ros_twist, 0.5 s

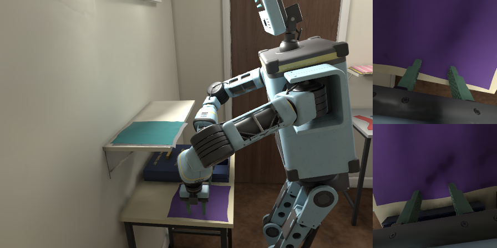R 392 -25 24, -1 14 -99, 100 0 -1, 50. L 398 187 24, 0 -13 -99, -100 0 0, 50. Base. Camera 230 1091 751, 18 -92 -35, -98 -17 -8

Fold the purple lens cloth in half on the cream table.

right_twist: {linear: {x: 0.002, y: 0.002, z: -0.013}, angular: {x: 0.00, y: 0.00, z: 0.00}}
right_gripper: {position: 0.050}
left_twist: {linear: {x: -0.001, y: 0.000, z: -0.015}, angular: {x: 0.00, y: 0.01, z: -0.01}}
left_gripper: {position: 0.050}
cmd_vel: {linear: {x: 0.000, y: 0.000}, angular: {z: 0.000}}
